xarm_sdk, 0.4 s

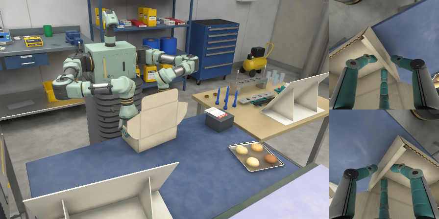R 568 -110 70, 21 2 -98, -11 99 0, 36, tips 0 -26 147, 22 13 146, -22 13 147. L 546 105 70, 20 2 -98, -10 99 0, 36, tips 0 26 147, 23 -13 147, -22 -13 146. Base. Camera 1528 -531 764, -75 47 -47, 51 86 4
right.set_servo_cartesian([568.4, -110.0, 69.6, -180.0, 11.9, -173.8])
right.set_gripper_position(213)
right.move_thumb(0.0, -25.7, 146.9)
right.move_index(22.4, 12.7, 146.4)
right.move_middle(-22.5, 13.0, 146.8)
left.set_servo_cartesian([545.8, 105.2, 69.6, 179.9, 11.8, -174.2])
left.set_gripper_position(213)
left.move_thumb(0.0, 26.1, 146.6)
left.move_index(22.5, -12.8, 146.8)
left.move_middle(-22.0, -12.7, 146.4)
base.move(0.0, 0.0, 0.0)

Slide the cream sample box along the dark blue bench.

right.set_servo_cartesian([567.3, -110.5, 61.5, -180.0, 12.0, -173.8])
right.set_gripper_position(216)
right.move_thumb(0.0, -25.9, 147.0)
right.move_index(23.0, 12.5, 146.8)
right.move_middle(-22.9, 13.1, 147.1)
left.set_servo_cartesian([545.4, 104.8, 62.3, 179.9, 11.9, -174.3])
left.set_gripper_position(216)
left.move_thumb(0.0, 26.4, 146.6)
left.move_index(22.9, -12.9, 146.9)
left.move_middle(-22.3, -12.9, 146.5)
